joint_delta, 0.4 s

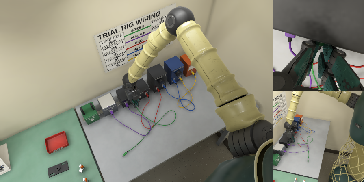R joints 114 45 9 96 127 33 -126, 640 -507 54, -9 8 -99, -67 -74 0, 11. Torso joints 829. Base. Camera 300 115 1264, 25 -49 -83, -93 -35 -7

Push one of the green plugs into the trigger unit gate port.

R497501504497503506496515 B500500500
